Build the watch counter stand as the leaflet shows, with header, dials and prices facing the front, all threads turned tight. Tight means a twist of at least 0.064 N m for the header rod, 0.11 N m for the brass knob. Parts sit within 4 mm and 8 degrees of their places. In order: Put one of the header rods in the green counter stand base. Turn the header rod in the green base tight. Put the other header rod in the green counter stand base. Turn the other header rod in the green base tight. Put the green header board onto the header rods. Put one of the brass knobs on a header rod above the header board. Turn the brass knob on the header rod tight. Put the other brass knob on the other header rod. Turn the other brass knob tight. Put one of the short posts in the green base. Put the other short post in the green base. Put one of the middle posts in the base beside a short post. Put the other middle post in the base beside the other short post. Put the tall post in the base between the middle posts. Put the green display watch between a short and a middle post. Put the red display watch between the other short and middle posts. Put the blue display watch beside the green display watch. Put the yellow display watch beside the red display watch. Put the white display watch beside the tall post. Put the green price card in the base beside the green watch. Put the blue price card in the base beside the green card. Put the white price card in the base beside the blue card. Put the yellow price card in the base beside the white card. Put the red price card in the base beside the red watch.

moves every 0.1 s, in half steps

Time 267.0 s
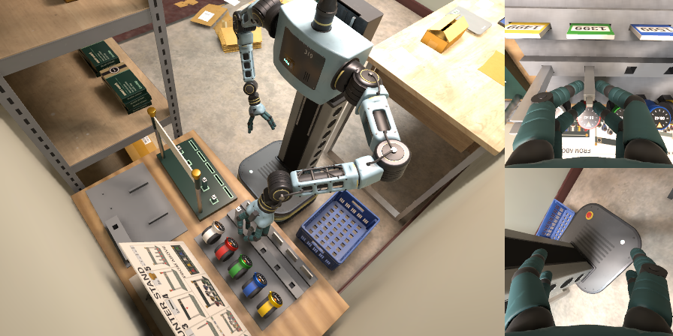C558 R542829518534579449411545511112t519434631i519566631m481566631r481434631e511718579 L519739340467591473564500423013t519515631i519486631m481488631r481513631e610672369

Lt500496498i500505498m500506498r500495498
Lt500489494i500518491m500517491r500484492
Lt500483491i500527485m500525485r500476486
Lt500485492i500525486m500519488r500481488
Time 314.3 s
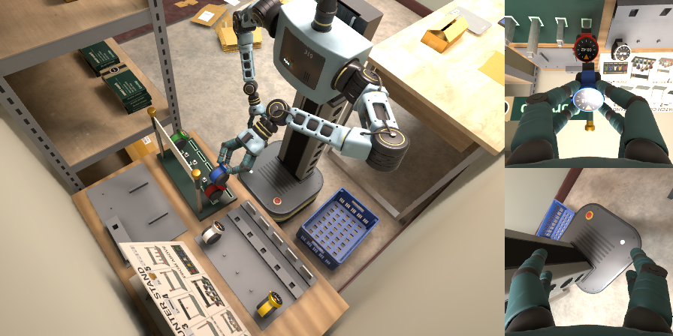C558 R542829518534579449411545511112t519434631i519566631m481566631r481434631e511718579 L498705381436559450561499421019t520516630i519481630m481477631r481522631e599660370

L378498640
L383502635501506502500e333492565
L391512627e352500572
L409530605e379514569
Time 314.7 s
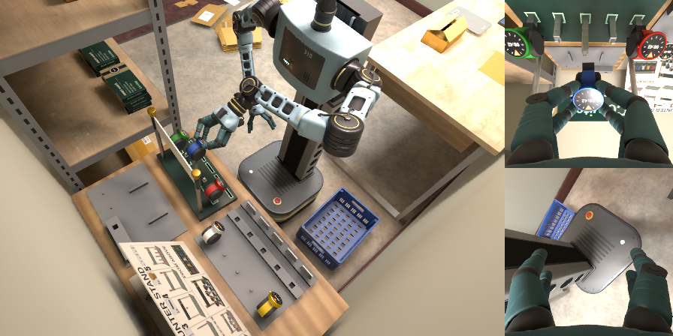C558 R542829518534579449411545511112t519434631i519566631m481566631r481434631e511718579 L479705403435559451560500420019t520516630i519481630m481477631r481522631e571658379

L435550578e409526557
L459562547
L482560522t499486494i501525488m501529487r501471487
L494544507
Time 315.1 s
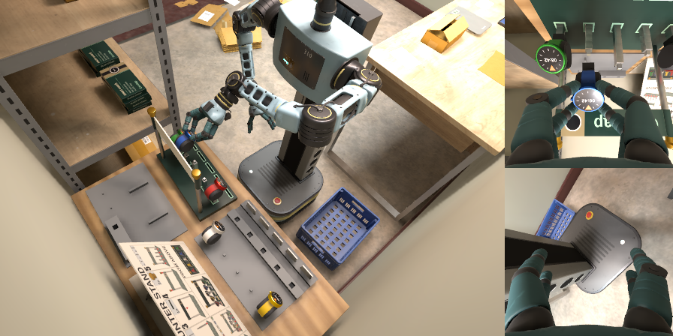C558 R542829518534579449411545511112t519434631i519566631m481566631r481434631e511718579 L470713413435559452560500420019t520516630i519481630m481477631r481522631e559662387

L502526500500502500500
hold
hold
hold
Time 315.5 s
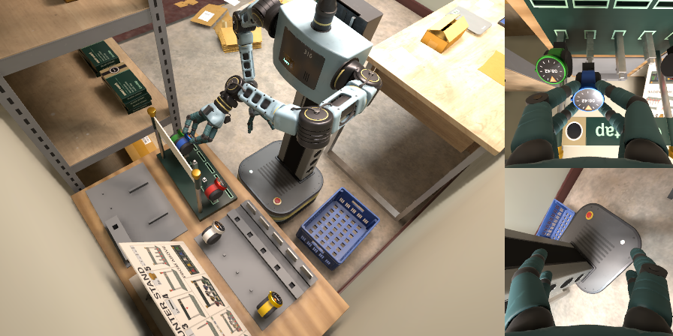C558 R542829518534579449411545511112t519434631i519566631m481566631r481434631e511718579 L470717413435559452559500419019t519516630i519481630m481477631r481522631e558664387

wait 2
Li501525488m501530486r501471486
L504498499i501525488m501530486r501471486
L505498497i501525489m501530487r501471487
Li501525488m501529487r501471487
Li501525488m501529487r501471487
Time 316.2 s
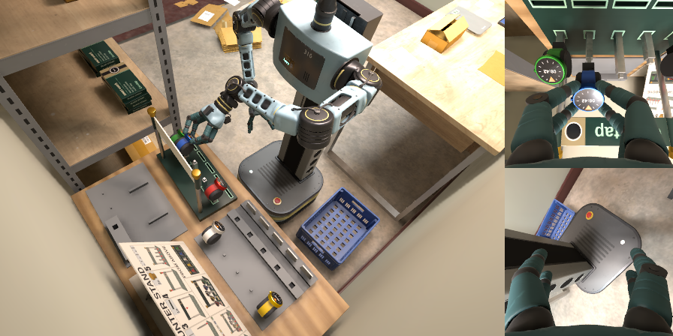C558 R542829518534579449411545511112t519434631i519566631m481566631r481434631e511718579 L470717413435559452559500419019t519516630i519481630m481477631r481522631e558664387

Li501525489m501529487r501471487
Li501525489m501529487r501471487
Li501525489m501529487r501471487
Li501525489m501529487r501471487
Li501525489m501529487r501471487
Li502525489m502529487r502471487
L504498499500500502500i502525489m502530487r502471487
L506500500i502525488m502530486r502471486
L506506500498500501500i502525489m502529487r502471487
L504510501i502525489m502529487r502471487
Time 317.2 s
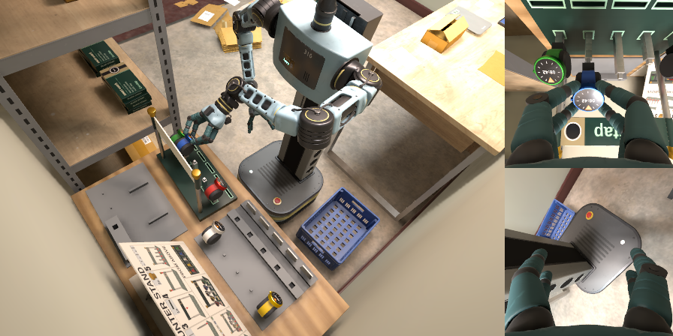C558 R542829518534579449411545511112t519434631i519566631m481566631r481434631e511718579 L470718413434558452559500419019t519516630i519481630m481477631r481522631e559664387

L504512501i502525489m502529487r502471487
L502510500t498486494i502525488m502530486r502471486
Li502525488m502530486r502471486
Li502525489m502529487r502471487
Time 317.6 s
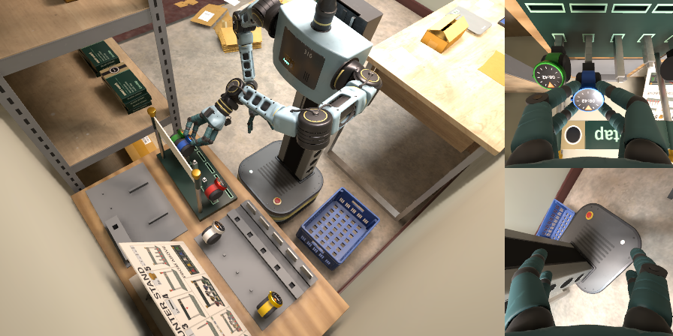C558 R542829518534579449411545511112t519434631i519566631m481566631r481434631e511718579 L470720413434558452559499419019t519517630i519481630m481477631r481522631e558665387

L504500499i502525489m502529487r502471487
Li502525489m502529487r502471487
Li502525489m502529487r502471487
Li502525489m502529487r502471487
L502500500i502525489m502529487r502471487
L502504500i502525489m502529487r502471487
L502506500t500492497i501514495m501517494r501483494
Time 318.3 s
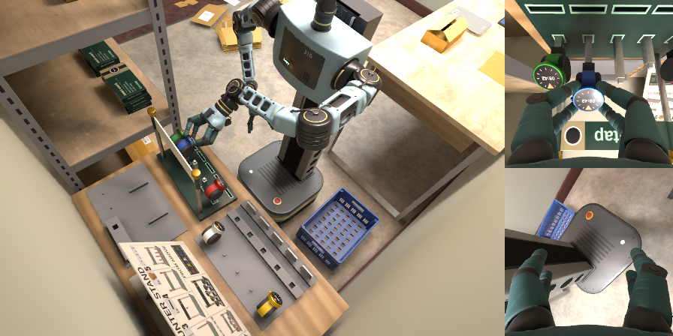C558 R542829518534579449411545511112t519434631i519566631m481566631r481434631e511718579 L470720413434558452559499419019t519517630i519481630m481477631r481522631e558666387

L504506499t500499500i500501500m500502500r500498500
L504504499t500502500i500498500m500498500r500502500
Lt500504500i500496500m500496500r500504500
L508498502t500508500i500494500m500495500r500506500
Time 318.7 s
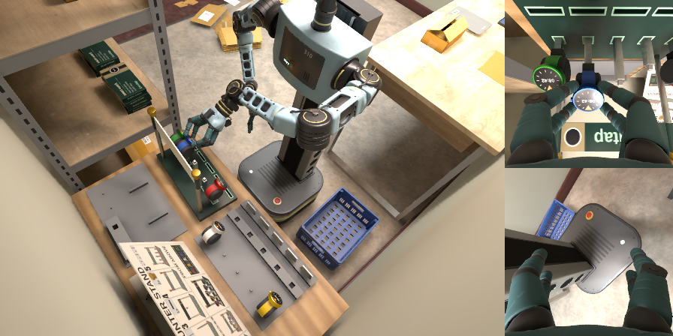C558 R542829518534579449411545511112t519434631i519566631m481566631r481434631e511718579 L471721413434558452559499419026t519520630i519478630m481473631r481525631e558666387

L513490507t500509501i500493501m500495500r500506500
L527480515t500506501m500498500r500502500
L545466520m500501500
L562462509i500499500
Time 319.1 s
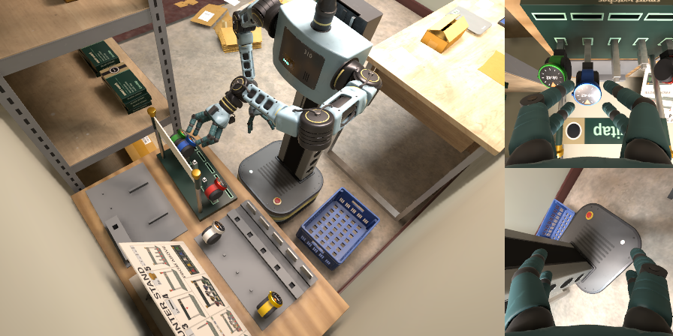C558 R542829518534579449411545511112t519434631i519566631m481566631r481434631e511718579 L475718415434558452559499419039t519528631i519472631m481471631r481529631e559665386

L573468481500498500500e550476465
L579484442e576480451
L583500401500496500500e607492436
L584514371e635500431
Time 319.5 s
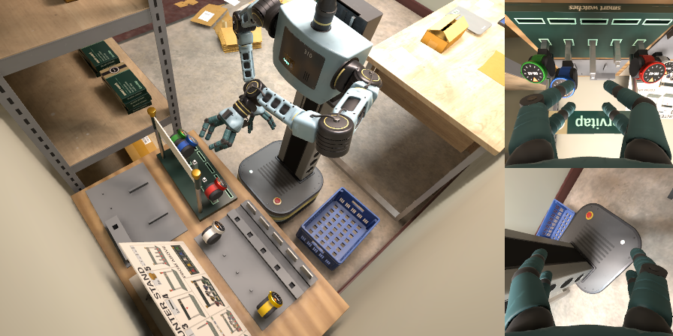C558 R542829518534579449411545511112t519434631i519566631m481566631r481434631e511718579 L487715405435558451559499419039t519528631i519472631m481472631r481528631e570662379

L587522353e652506439
L586526346500496500500
L586526346
L586526346
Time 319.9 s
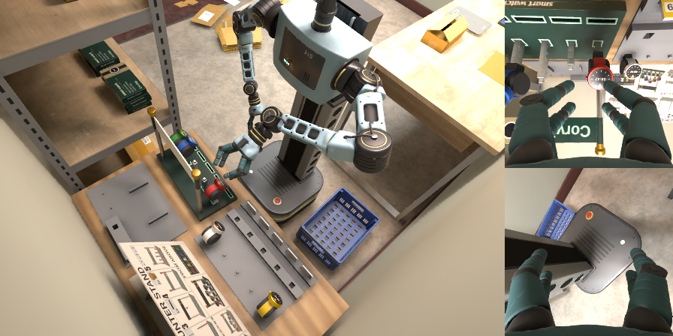C558 R542829518534579449411545511112t519434631i519566631m481566631r481434631e511718579 L500719381435558451560500420039t519528631i519472631m481472631r481528631e594664370

L586526346
L587528345500496500500e638526510
L585526344e623522519
L585526344
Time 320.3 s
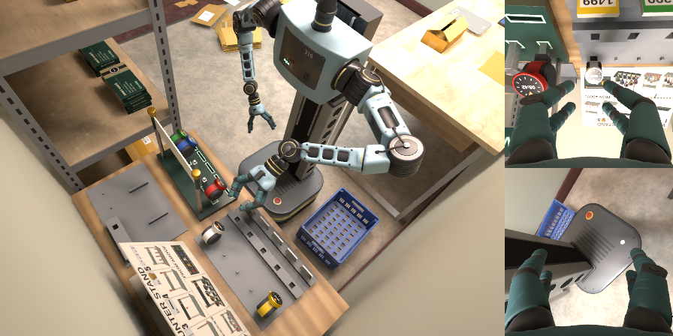C558 R542829518534579449411545511112t519434631i519566631m481566631r481434631e511718579 L511723359436558450561500421039t519528631i519472631m481472631r481528631e618668371

L584526346500496500500
L586526346
L586526346
L586526346500496500500
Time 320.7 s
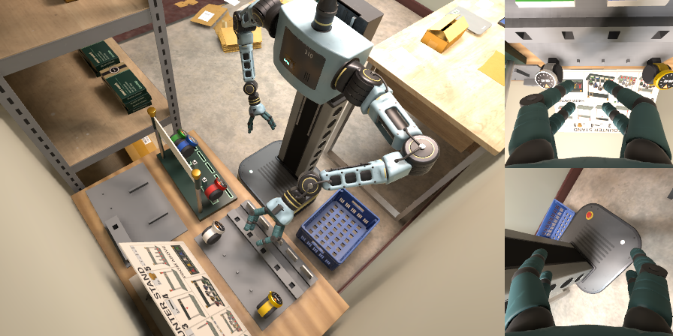C558 R542829518534579449411545511112t519434631i519566631m481566631r481434631e511718579 L526728331436558450562500422039t519528631i519472631m481472631r481528631e631672374

L586526346
L584524348
L581522351e489506493
L573516368498496500500e480506489
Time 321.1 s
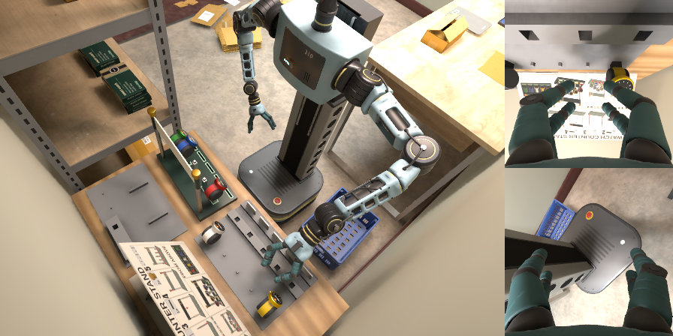C558 R542829518534579449411545511112t519434631i519566631m481566631r481434631e511718579 L539733307437559450563501422039t519528631i519472631m481472631r481528631e633673375

L557510397e476506490
L537504429e480504491
L520500462
hold
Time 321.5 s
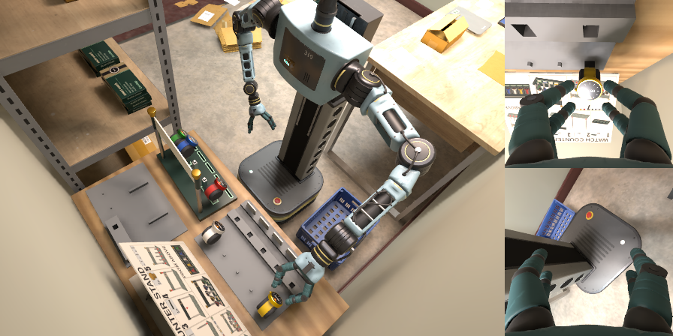C558 R542829517534579449411545511112t519434631i519566631m481566631r481434631e510718579 L545734295438559448564500423039t519528631i519472631m481472631r481528631e630674374

hold
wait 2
L496502499
L491508496
L482516489
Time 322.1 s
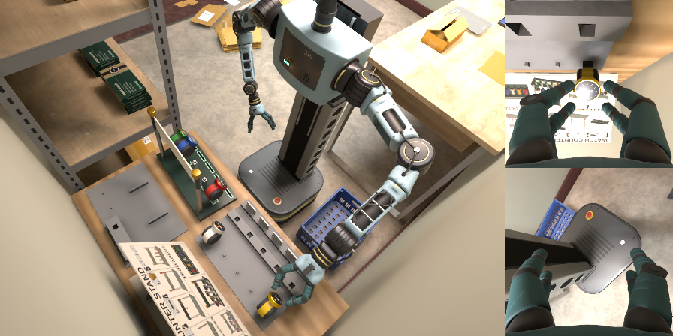C558 R542829517534579449411545511112t519434631i519566631m481566631r481434631e510718579 L545735294438559448564500423039t519528631i519472631m481472631r481528631e629674374

L475520485
L475520485
L480514489t500495500i500505500m500505500r500494500
L489510493r500490500
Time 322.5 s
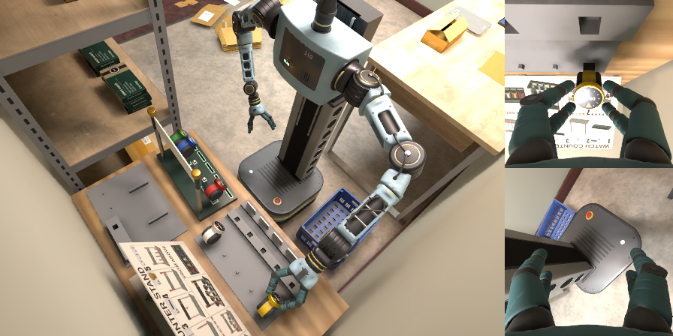C558 R542829517534579449411545511112t519434631i519566631m481566631r481434631e510718579 L541738292438559448564500423038t519527631i519473631m481473631r481527631e623675372

L495504497t500495500i500505500m500505500r500495500
Lt500495500i500505500m500501500r500501500
Lt500495500i500505500r500501500
Lt500498500i500504499m500506499r500493499
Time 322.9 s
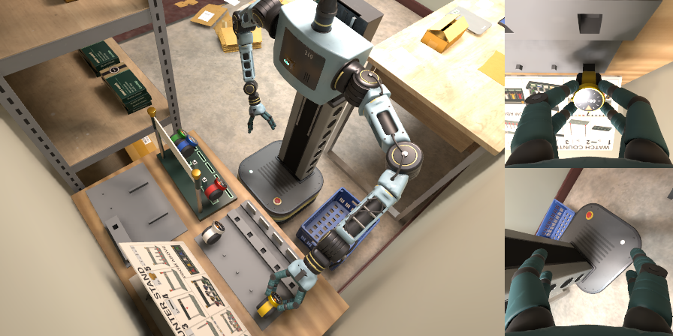C558 R542829518534579449411545511112t519434631i519566631m481566631r481434631e510718579 L540739291438559448564500423025t519520631i519479631m481475631r481525632e622676371

Lt500494497i500512496m500515496r500483495
Lt500488494i500521491m500524491r500474490
Lt500484493i500526488m500530487r500469486
Lt499488496i500521491m500526490r500473489
